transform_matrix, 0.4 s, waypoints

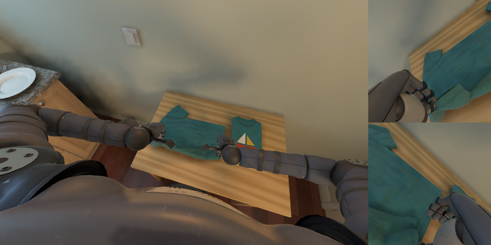R 390 -111 860, -5 0 -100, 100 0 -5, 50, tips 15 14 124, 22 79 125, 4 80 125, -13 80 122, -27 82 109. L 333 178 963, -9 0 -100, -100 0 9, 0, tips 16 -48 121, 22 -55 125, 5 -49 123, -12 -48 122, -27 -50 109. Camera 115 15 1565, 48 11 -87, 22 -98 0
right matrix: 0.004 0.998 -0.055 0.390 1.000 -0.004 0.001 -0.111 0.001 -0.055 -0.999 0.860; gripper: 0.050; thumb: 0.015 0.014 0.124; index: 0.022 0.079 0.125; middle: 0.004 0.080 0.125; ring: -0.013 0.080 0.122; little: -0.027 0.082 0.109
left matrix: 0.002 -0.996 -0.086 0.333 -1.000 -0.002 -0.001 0.178 0.000 0.086 -0.996 0.963; gripper: 0.000; thumb: 0.016 -0.048 0.121; index: 0.022 -0.055 0.125; middle: 0.005 -0.049 0.123; ring: -0.012 -0.048 0.122; little: -0.027 -0.050 0.109

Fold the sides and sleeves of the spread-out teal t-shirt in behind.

right matrix: 0.004 0.992 -0.123 0.410 1.000 -0.004 0.003 -0.094 0.002 -0.123 -0.992 0.838; thumb: 0.015 0.014 0.125; index: 0.021 0.079 0.125; middle: 0.004 0.079 0.125; ring: -0.013 0.080 0.121
left matrix: 0.002 -0.996 -0.086 0.333 -1.000 -0.002 -0.001 0.178 0.001 0.086 -0.996 0.963; thumb: 0.021 -0.076 0.103; index: 0.019 -0.032 0.114; middle: 0.005 -0.043 0.120; little: -0.028 -0.051 0.109
